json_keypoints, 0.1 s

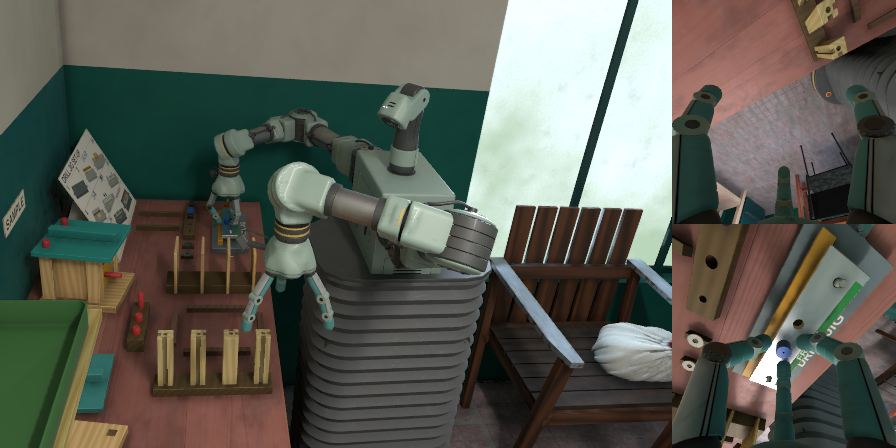R 406 -401 59, 0 0 -100, -100 2 0, 32, tips 0 -25 146, 21 12 146, -20 11 146. L 339 419 288, 0 0 -100, 0 -100 0, 142, tips 0 82 147, 71 -41 147, -71 -41 147. Base. Camera 493 1381 946, -21 -87 -44, -98 18 10
{"right": {"points": [406.5, -401.1, 178.5, 432.4, -401.9, 58.5, 380.3, -400.7, 58.5], "thumb": [0.0, -24.8, 146.3], "index": [21.4, 12.2, 145.8], "middle": [-20.0, 11.1, 145.8]}, "left": {"points": [339.5, 419.2, 408.3, 339.4, 338.1, 288.4, 339.3, 500.2, 288.2], "thumb": [0.0, 82.0, 146.6], "index": [71.1, -41.1, 146.5], "middle": [-71.1, -41.1, 146.5]}, "base": [0.0, 0.0, 0.000]}

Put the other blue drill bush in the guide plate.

{"right": {"points": [406.4, -401.2, 178.4, 434.5, -402.0, 58.3, 378.1, -400.7, 58.4], "thumb": [0.0, -25.1, 146.3], "index": [22.4, 13.2, 146.8], "middle": [-22.1, 12.8, 146.4]}, "left": {"points": [339.7, 419.2, 408.3, 339.4, 338.0, 288.4, 339.3, 500.1, 288.2]}}
